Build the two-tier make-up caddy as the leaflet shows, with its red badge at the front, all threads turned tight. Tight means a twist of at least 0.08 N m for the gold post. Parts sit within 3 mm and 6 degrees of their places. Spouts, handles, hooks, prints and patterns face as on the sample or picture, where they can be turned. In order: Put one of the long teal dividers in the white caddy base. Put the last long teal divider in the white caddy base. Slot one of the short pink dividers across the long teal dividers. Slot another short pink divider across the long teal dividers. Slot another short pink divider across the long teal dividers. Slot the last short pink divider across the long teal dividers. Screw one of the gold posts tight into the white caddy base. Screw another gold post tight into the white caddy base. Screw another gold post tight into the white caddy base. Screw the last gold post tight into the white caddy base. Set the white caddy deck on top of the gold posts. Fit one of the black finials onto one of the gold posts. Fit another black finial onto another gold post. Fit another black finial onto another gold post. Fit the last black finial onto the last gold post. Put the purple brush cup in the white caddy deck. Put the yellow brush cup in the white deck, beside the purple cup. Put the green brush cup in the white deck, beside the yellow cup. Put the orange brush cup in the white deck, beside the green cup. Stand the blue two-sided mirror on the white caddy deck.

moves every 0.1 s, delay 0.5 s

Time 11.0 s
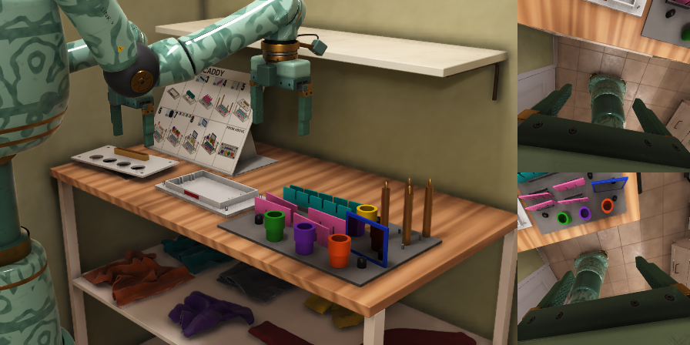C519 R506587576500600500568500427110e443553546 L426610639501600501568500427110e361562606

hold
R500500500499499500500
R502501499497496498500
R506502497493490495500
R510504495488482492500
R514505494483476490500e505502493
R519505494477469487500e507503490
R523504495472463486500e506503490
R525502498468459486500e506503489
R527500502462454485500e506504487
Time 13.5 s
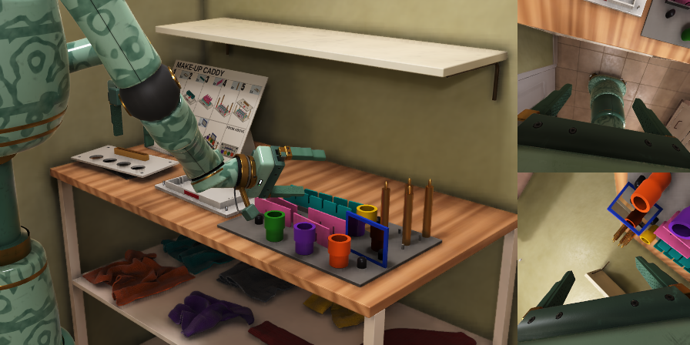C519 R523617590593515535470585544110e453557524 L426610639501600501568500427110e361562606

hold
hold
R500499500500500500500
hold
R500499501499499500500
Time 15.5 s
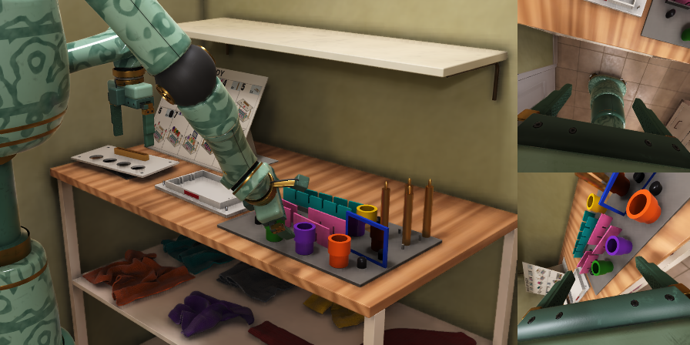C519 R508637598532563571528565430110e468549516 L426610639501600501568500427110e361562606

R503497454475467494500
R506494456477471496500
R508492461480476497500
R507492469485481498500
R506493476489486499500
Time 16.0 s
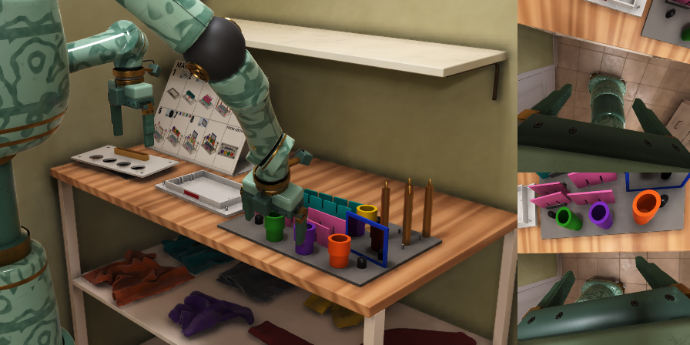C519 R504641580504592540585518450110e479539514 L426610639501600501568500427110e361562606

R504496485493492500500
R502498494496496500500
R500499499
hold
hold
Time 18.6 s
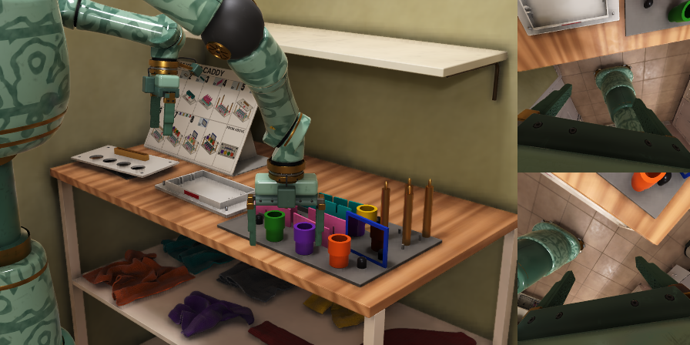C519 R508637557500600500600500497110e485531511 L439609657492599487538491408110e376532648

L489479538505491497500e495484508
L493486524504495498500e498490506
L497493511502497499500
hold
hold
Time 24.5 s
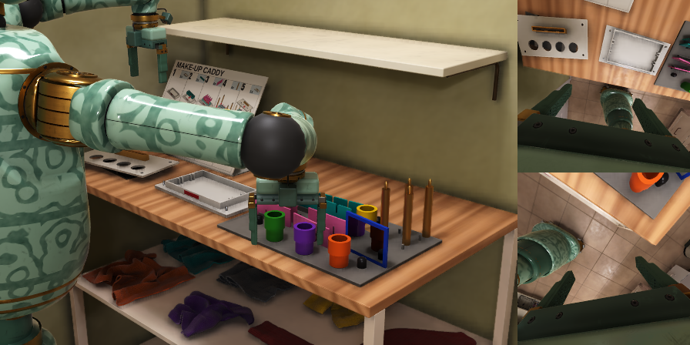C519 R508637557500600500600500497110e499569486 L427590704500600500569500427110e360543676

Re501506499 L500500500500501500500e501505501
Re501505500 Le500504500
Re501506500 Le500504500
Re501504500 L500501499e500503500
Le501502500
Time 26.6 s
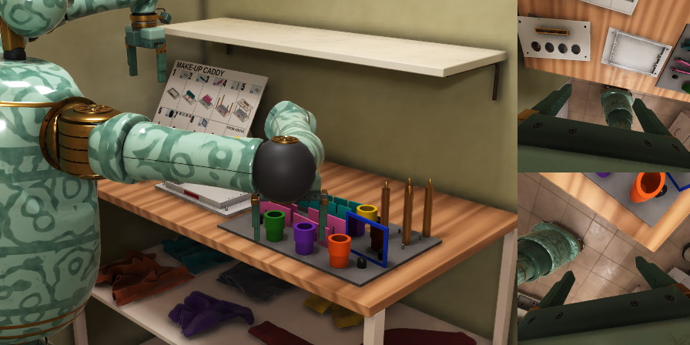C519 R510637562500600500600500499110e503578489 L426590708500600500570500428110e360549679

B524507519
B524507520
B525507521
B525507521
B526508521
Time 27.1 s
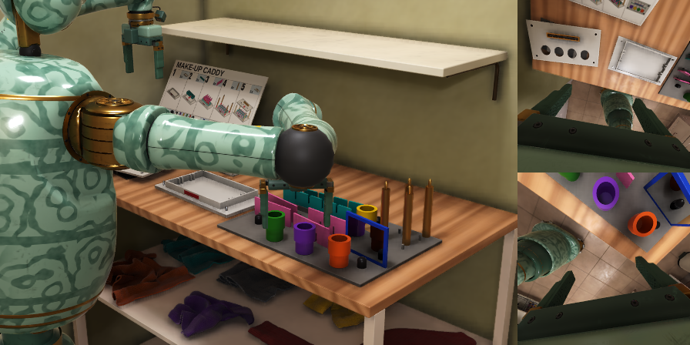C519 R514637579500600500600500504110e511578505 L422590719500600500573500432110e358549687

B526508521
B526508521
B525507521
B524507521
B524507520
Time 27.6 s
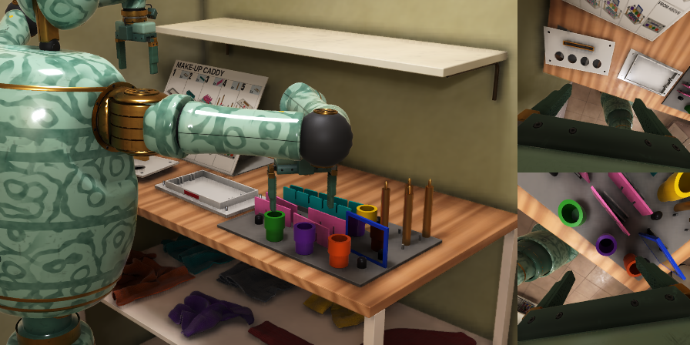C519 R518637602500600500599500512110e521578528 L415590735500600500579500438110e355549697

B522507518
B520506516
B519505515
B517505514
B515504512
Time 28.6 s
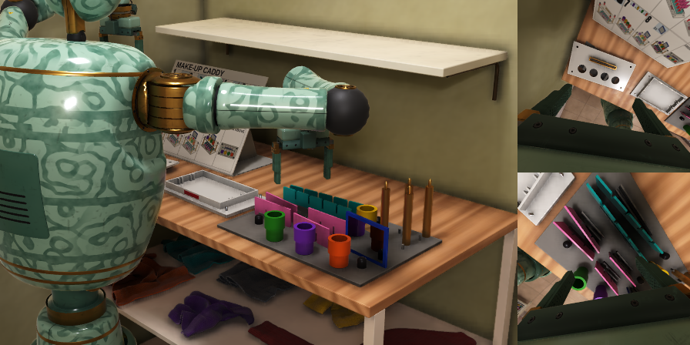C519 R521637644500600500597500526110e534578572 L401590762500600500586500450110e345549716

hold
hold
hold
hold
R504502500500497500500
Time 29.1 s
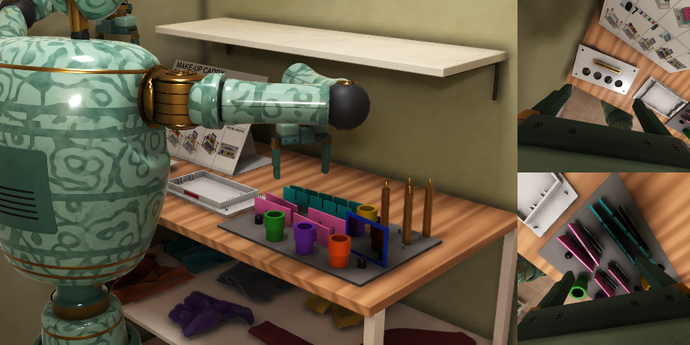C519 R521637652500600500596500529110e536578582 L397590766500600500588500452110e343549720

R508505499500493500460
R513509499500490500460
R518511499500486500460
R521513499500484500460
R522514499501483500460
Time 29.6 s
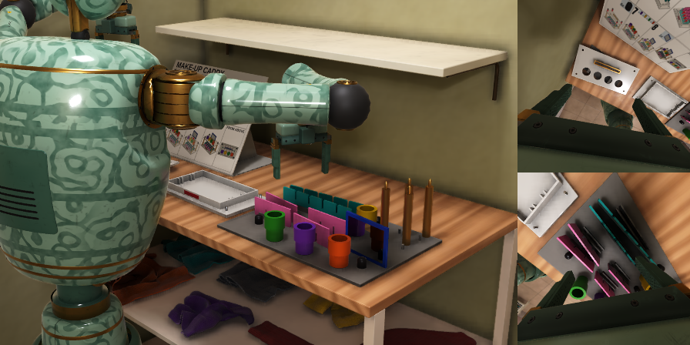C519 R521637652500600500596500529110e536578582 L397590766500600500588500452110e343549720

R520513499501484500483
R518511498500486499500
R513508499500489499500
R508505500500493500500
R504502500500496500500
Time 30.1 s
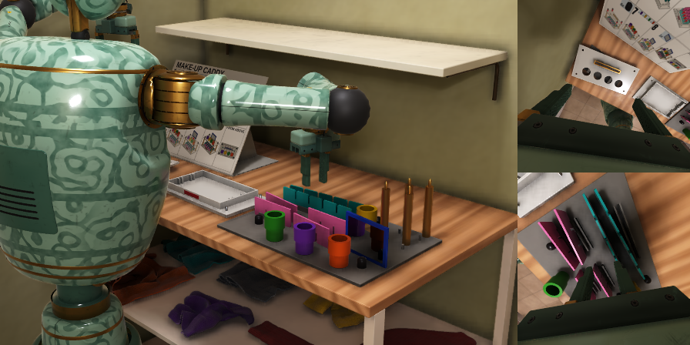C519 R530643652499600500586501551026e536580581 L397590766500600500588500452110e343549720

hold
hold
hold
hold
hold
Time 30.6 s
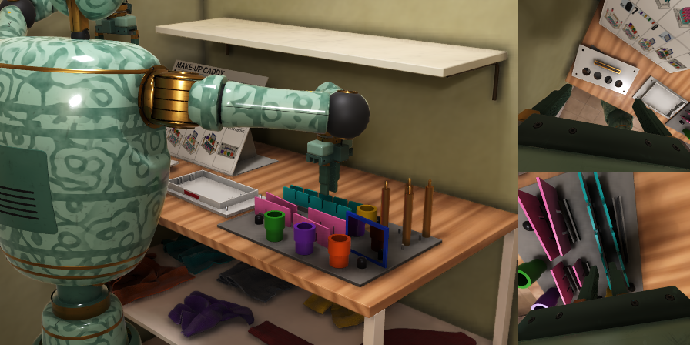C519 R538648651500600500573501568020e536582580 L397590766500600500588500452110e343549720

R500499499
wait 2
R500505499501500500500
R501512498
R501518498501501499500
R501520499
R500517499
R499513499
R499506500
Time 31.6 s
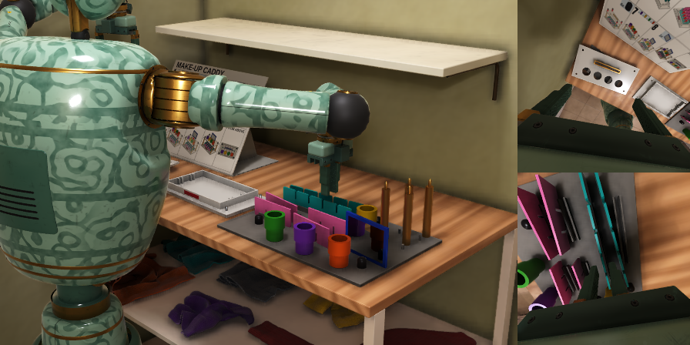C519 R538649651500600500573500569020e536582580 L397590766500600500588500452110e343549720

hold
hold
R500500499500500500480
hold
hold
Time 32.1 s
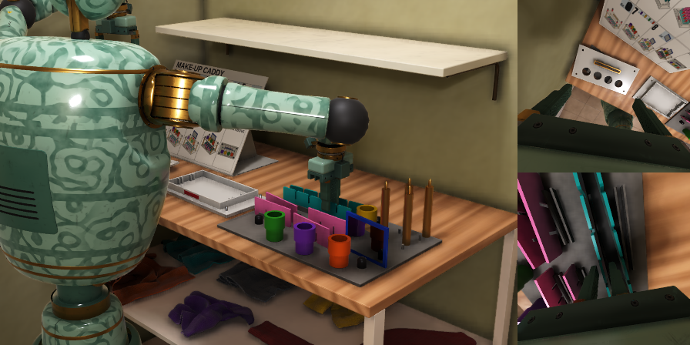C519 R538658651501600501573499568020e536585580 L397590766500600500588500452110e343549720

hold
hold
hold
R499490500
R498481501
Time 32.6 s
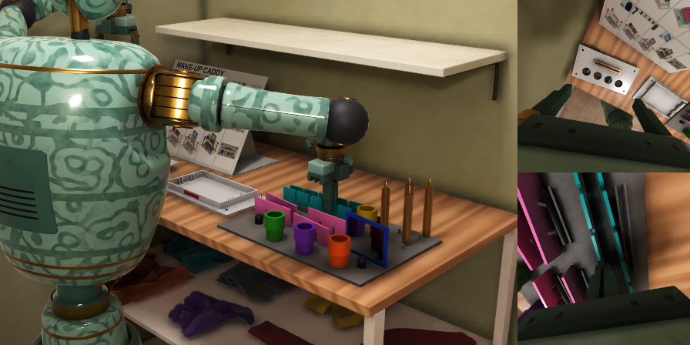C519 R538659651501600501573499568003e536586580 L397590766500600500588500452110e343549720

R493479504500499500500
R485481510
R473485520
R464489528500499501500
R459493532e500499537
R458495533
R458497532
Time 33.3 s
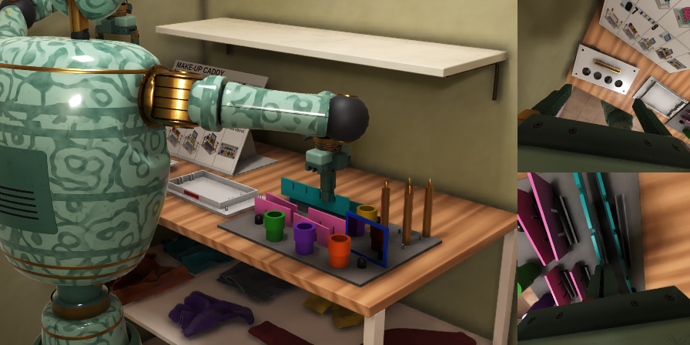C519 R536652652501600501573499569003e536584580 L397590766500600500588500452110e343549720

R457498532
R457498532500500500500
R456497532
R455498530501501499500
R454499527
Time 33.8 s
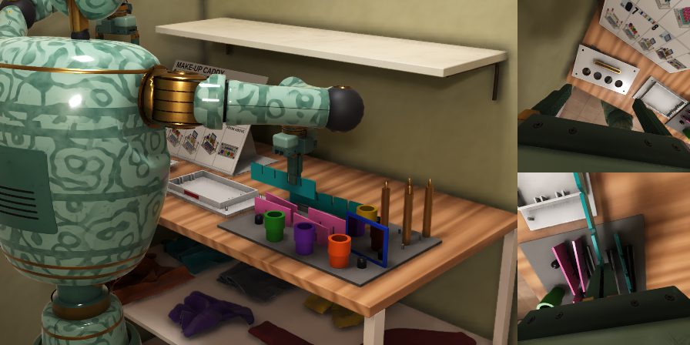C519 R516647668500600501572499569003e536584597 L397590766500600500588500452110e343549720

R456502522500501500500
R460504518500501501500
R471505512
R481505507501501501500
R491503503
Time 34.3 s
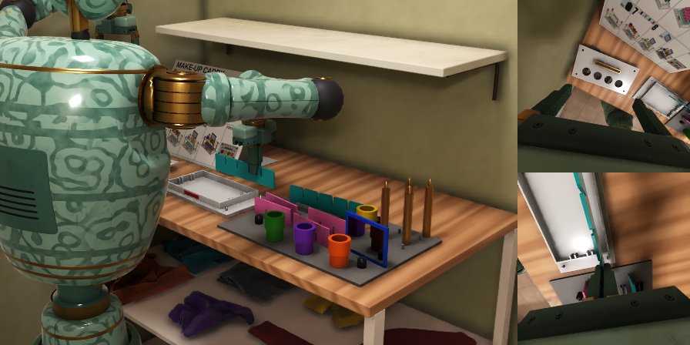C519 R492647686501600500573499569003e529584622 L397590766500600500588500452110e343549720

hold
hold
R500499499
hold
R500501500
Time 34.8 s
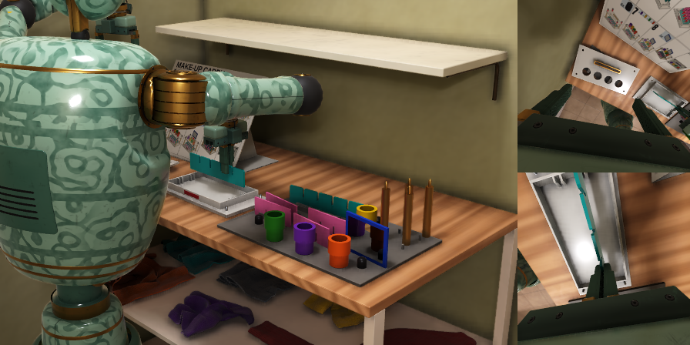C519 R475649694501600500574499567003e520586637 L397590766500600500588500452110e343549720

R501504500
R501505500
R501504500
R500504500
R500504499
R500504499
R500504500
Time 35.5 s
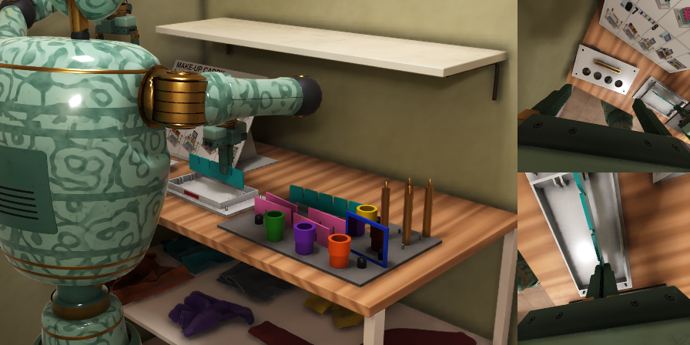C519 R475650694500600500574499567003e519586637 L397590766500600500588500452110e343549720

R500505500
R500505499
R500504499
R500504500
R499504500
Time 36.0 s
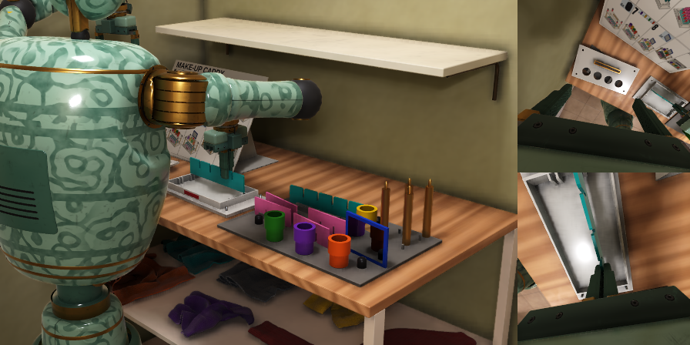C519 R476653694500600501574499567003e519588637 L397590766500600500588500452110e343549720

R499504499
R500504499
R500504500
R500503500
hold
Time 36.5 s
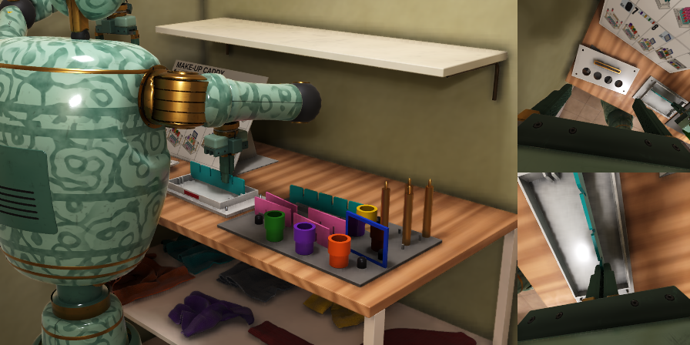C519 R476656694500600500574499567003e519590637 L397590766500600500588500452110e343549720

hold
R500501499499500501512
hold
R500500500500500500500
hold
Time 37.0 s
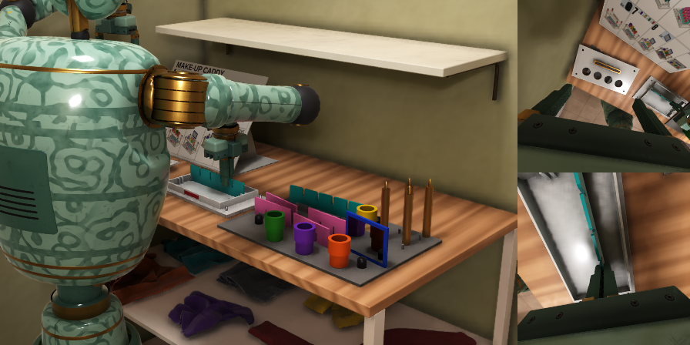C519 R476658694500600501574499567003e518591637 L397590766500600500588500452110e343549720

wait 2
R499491499
R500482499
R504478498
R509479495500500500505
R520483489500499500500
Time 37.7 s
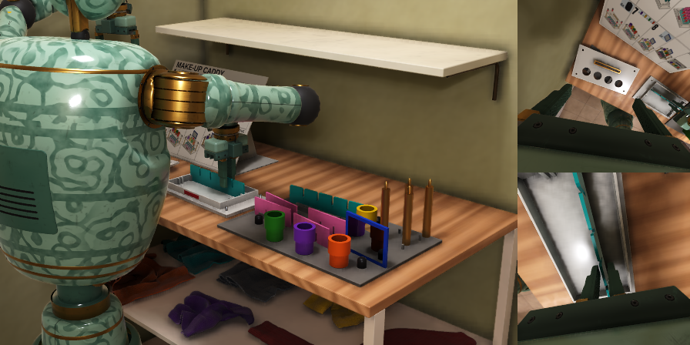C519 R476658694500600500574500567015e518591637 L397590766500600500588500452110e343549720

R531487483500498500500
R539493479500498500500
R543497477500498500500
R545500476499498500500
R544501477499498500500
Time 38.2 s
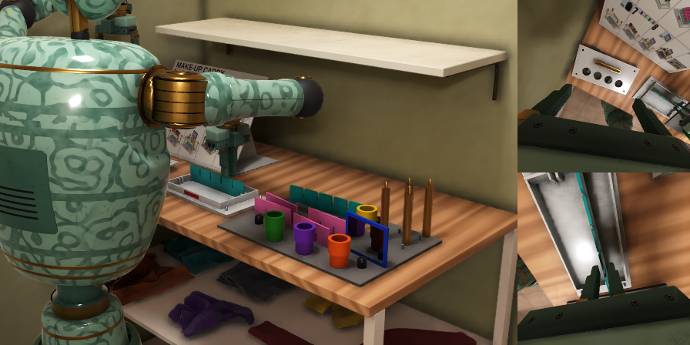C519 R478650693500600500574500567020e520586636 L397590766500600500588500452110e343549720

R544502477500498500500
R544502476500498500500
R545501476500498499500
R544501476500498499500
R544501476
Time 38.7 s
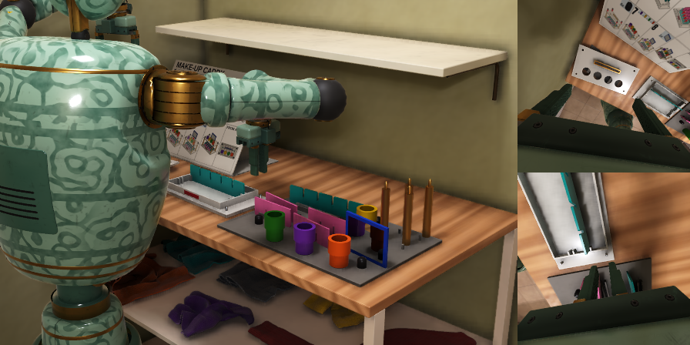C519 R499646682500600500571500570020e531584617 L397590766500600500588500452110e343549720

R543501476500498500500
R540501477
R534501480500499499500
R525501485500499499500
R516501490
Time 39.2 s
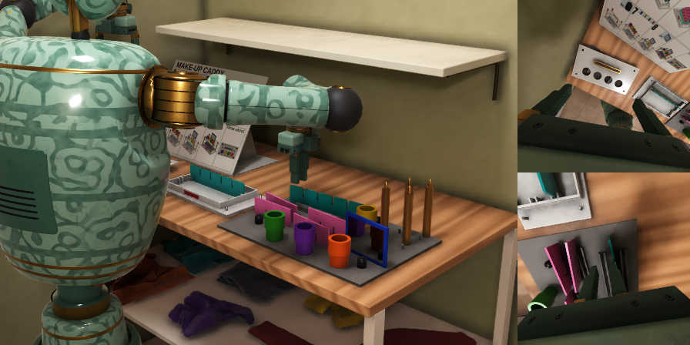C519 R523647669500600500568500573020e536584598 L397590766500600500588500452110e343549720

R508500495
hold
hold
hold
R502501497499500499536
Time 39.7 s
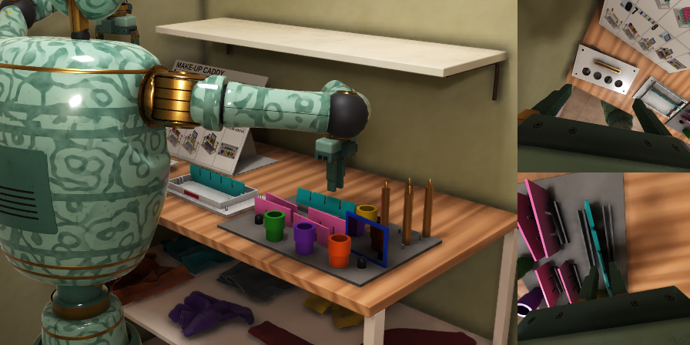C519 R543648657500600501566500575020e536584586 L397590766500600500588500452110e343549720

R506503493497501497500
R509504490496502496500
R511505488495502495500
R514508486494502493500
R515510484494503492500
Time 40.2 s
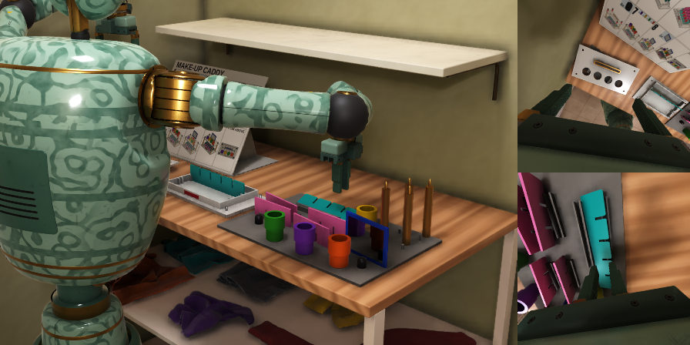C519 R545648656500600501566499575020e536584585 L397590766500600500588500452110e343549720

R513512485494503493500
R511514488495502495500
R506515493497501497500
R502516497
R500514499
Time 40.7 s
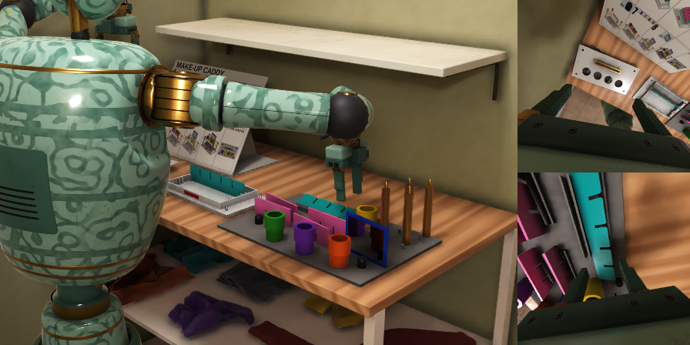C519 R551651650508599492569500573056e536584584 L397590766500600500588500452110e343549720

R500511500
hold
R499501500
hold
hold
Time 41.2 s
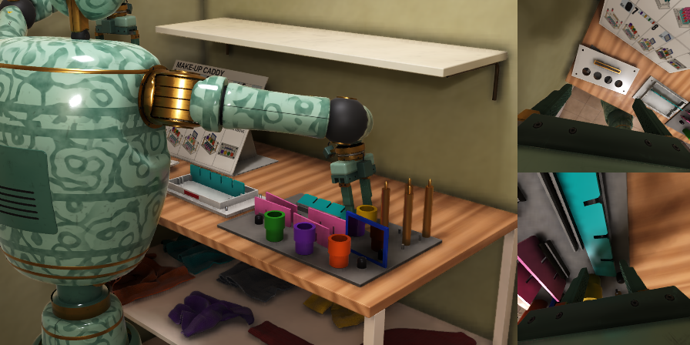C519 R555659645516598484571500570056e536587585 L397590766500600500588500452110e343549720

hold
R500500499
R500502499
hold
R499502499
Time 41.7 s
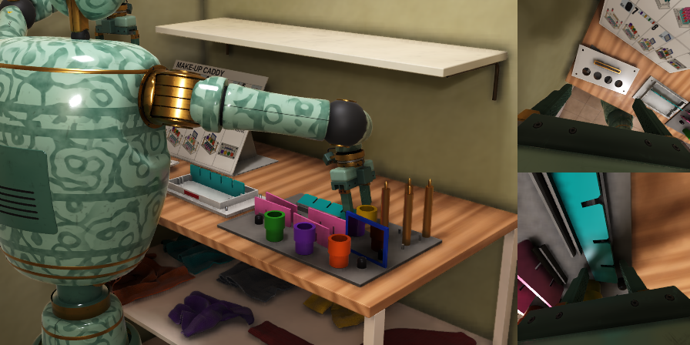C519 R555662645516598485571500570056e536588586 L397590766500600500588500452110e343549720

R499502499501501500500
R499502499
R500502499
R500502500
hold
R500500500
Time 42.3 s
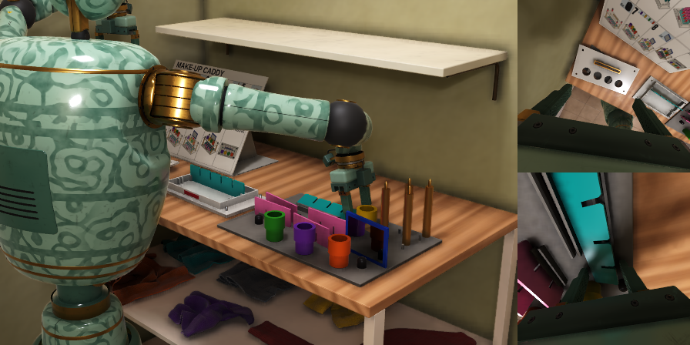C519 R555664645516598485571500570056e536588585 L397590766500600500588500452110e343549720

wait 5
R499499500
R499499500500500500486
hold
R500499499
hold
hold
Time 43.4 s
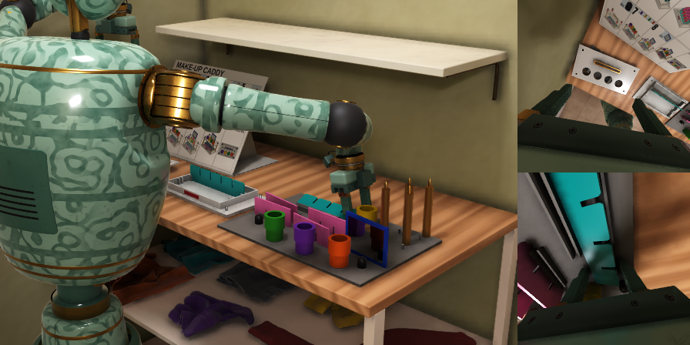C519 R555664645516598485572499570056e536588585 L397590766500600500588500452110e343549720

hold
R498499501
R497499502
R495500503500501500500
R494500503
R494499503500501500500
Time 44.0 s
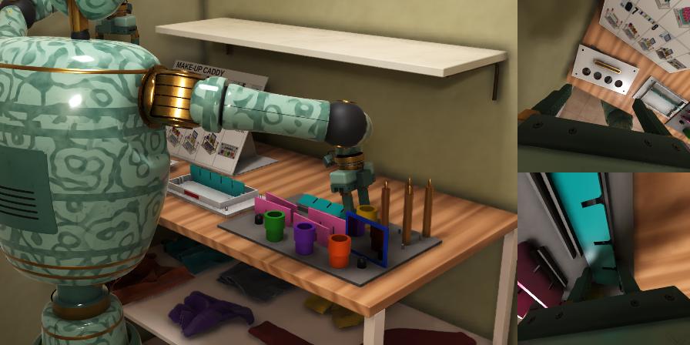C519 R555664645515598485572499570044e536588585 L397590766500600500588500452110e343549720

R495499503
R496499503
R497500502
hold
hold
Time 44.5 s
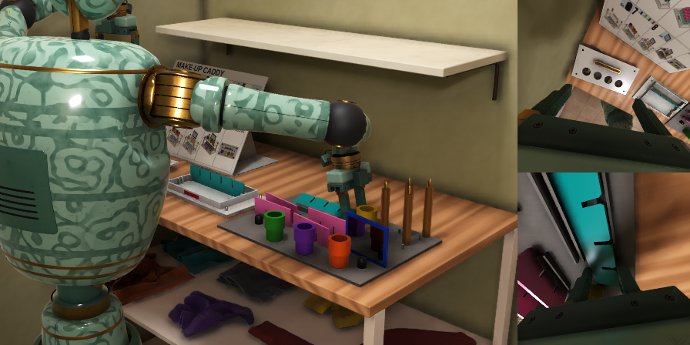C519 R553664646515598485572499569044e536589586 L397590766500600500588500452110e343549720

hold
R499499500500501500507
hold
hold
hold
hold
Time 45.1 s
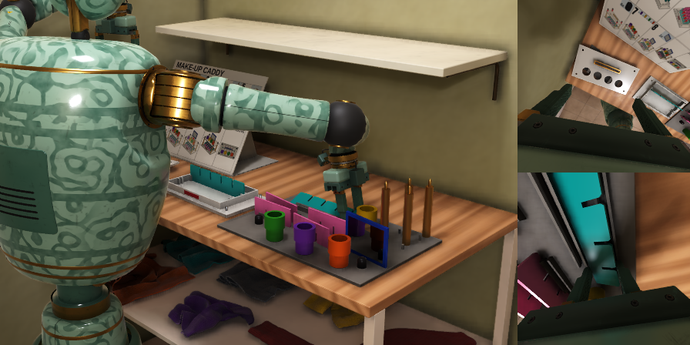C519 R552664647515598485573499569044e536589587 L397590766500600500588500452110e343549720

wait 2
R499499498
R498498497
R498496498
R499494499
R499494498
R499494498
R498494498
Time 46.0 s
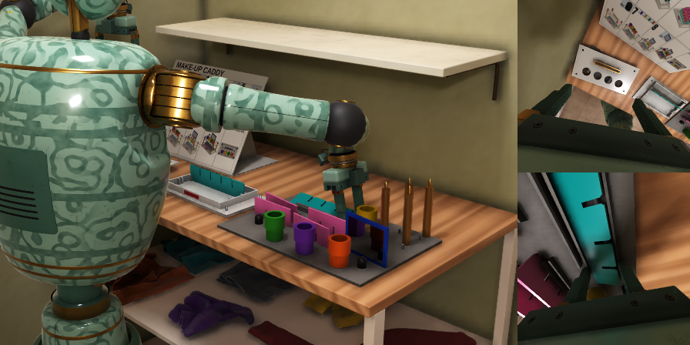C519 R551664647515598485573499568051e536589587 L397590766500600500588500452110e343549720

R498494498
R498495497
R497495497
R497495497
R497496497
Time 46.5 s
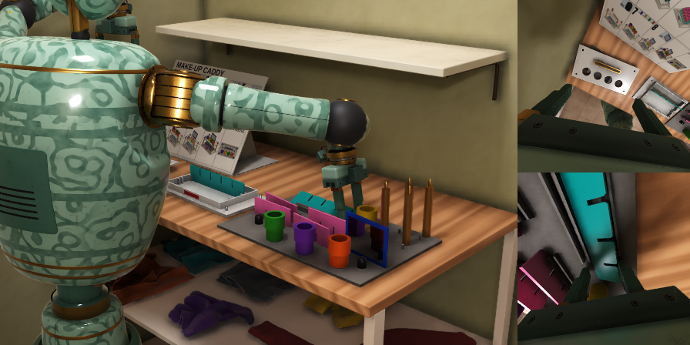C519 R551661647515598485573499568051e536588586 L397590766500600500588500452110e343549720

R497496497
R497496497
R497496497
R497496497
R497496496
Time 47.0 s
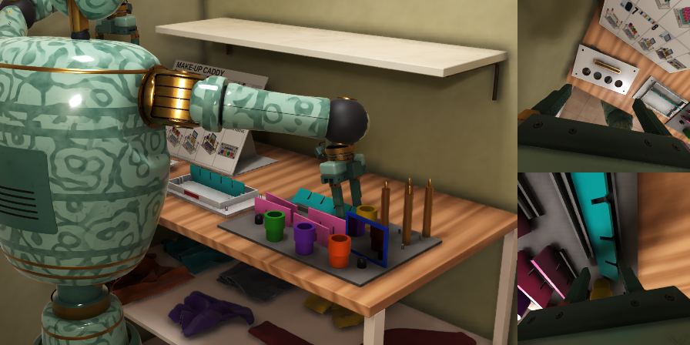C519 R549659645515598485573499568051e536586584 L397590766500600500588500452110e343549720

R496496496
R496497496
hold
hold
hold
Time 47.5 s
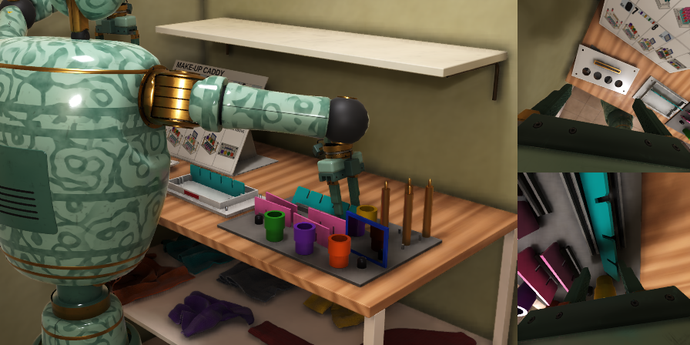C519 R548657644515598485573499568051e536585582 L397590766500600500588500452110e343549720

R500499500501500500470
hold
R499500499
hold
hold
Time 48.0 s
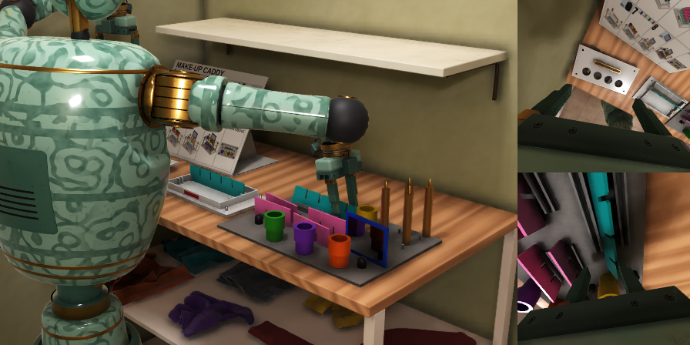C519 R547656643515598485573499568051e536585581 L397590766500600500588500452110e343549720

hold
R500499500
hold
hold
hold
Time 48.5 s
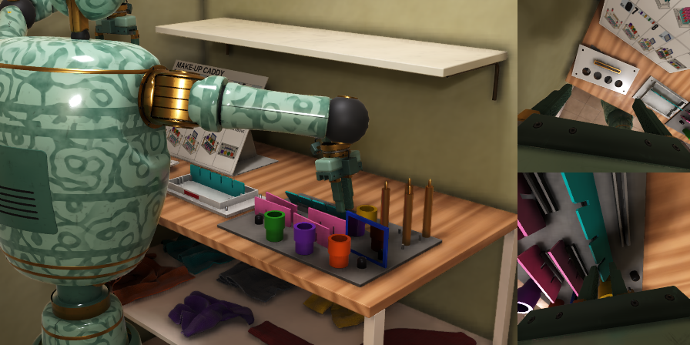C519 R546656642515598485573499568021e536585580 L397590766500600500588500452110e343549720

hold
hold
hold
hold
hold
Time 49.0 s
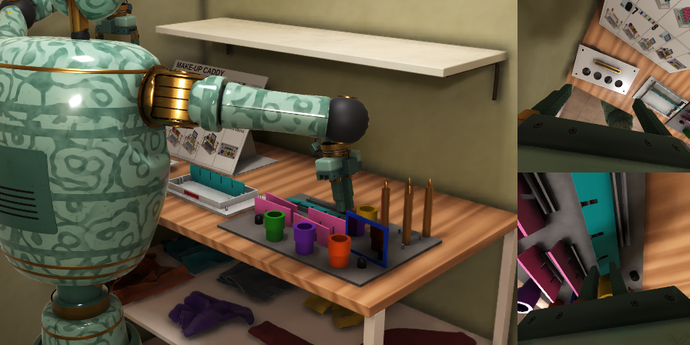C519 R546655643515598485573499568021e536585580 L397590766500600500588500452110e343549720

R499501499505499498500
R499502499511498495500
R499502499514499494500
R499502500514499494500
R499502500513499494500
